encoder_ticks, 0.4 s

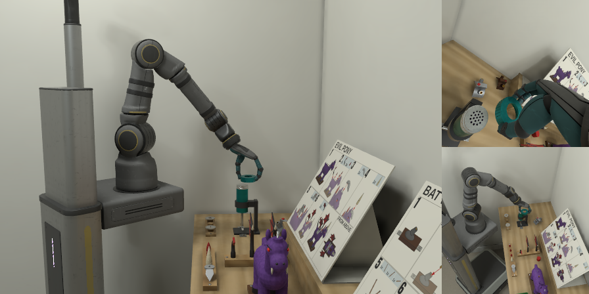R joints 55 2 37 138 110 -25 -80, 386 -169 208, 1 -1 -100, 55 -84 1, 45, tips 13 11 104, 20 68 105, 5 68 105. Torso joints 577. Base. Camera -657 -1263 540, 64 76 -15, 76 -64 0
2671,2075,2463,3613,3300,1760,1134,45,13,11,104,20,68,105,5,68,105,577,0,0,2048

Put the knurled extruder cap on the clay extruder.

2668,2002,2469,3696,3322,1788,1161,30,14,25,102,19,62,104,5,59,103,577,0,0,2048
